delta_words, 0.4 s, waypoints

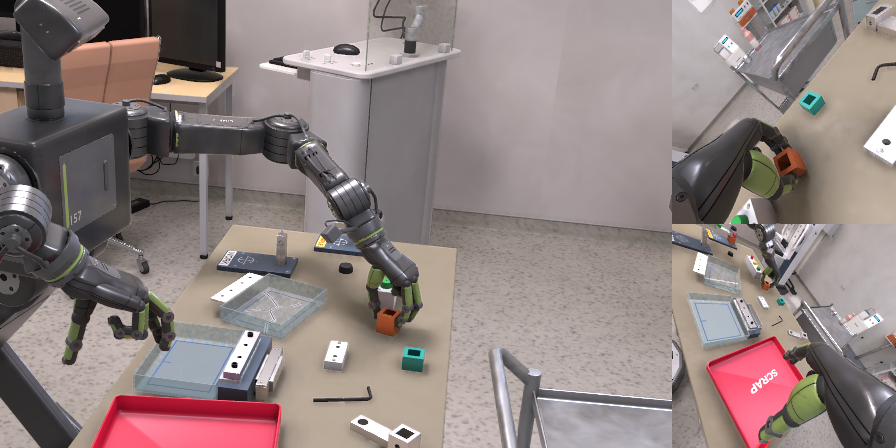R -251 571 982, 1 100 1, 90 -1 44, 96, tips 15 -12 123, 24 105 124, 6 106 125, -10 40 66, -21 39 60. L 135 728 1404, 0 100 0, -89 0 46, 29, tips 15 -24 124, 24 -68 125, 6 -67 125, -10 -40 64, -22 -39 58. Base. Camera 759, 2 37 93, 100 -5 0

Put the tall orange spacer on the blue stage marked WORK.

R right 0t500500500i499500500m500500500r500500500l500500500 L up 48 close 16t502471491i498514496m499514494r500500496l501499497
